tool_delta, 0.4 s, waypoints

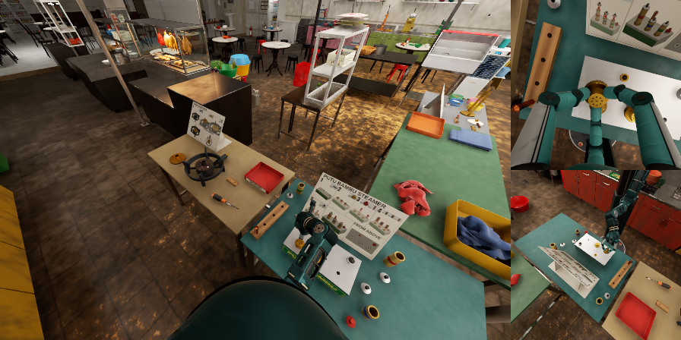R 234 777 368, 17 94 30, 58 15 -80, 25, tips 0 -19 151, 19 11 151, -19 11 151. Base. Camera 971, 0 72 69, 100 0 0

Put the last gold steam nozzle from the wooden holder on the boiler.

R508645484487490478485t500512495i485488491m515490492 B500500500
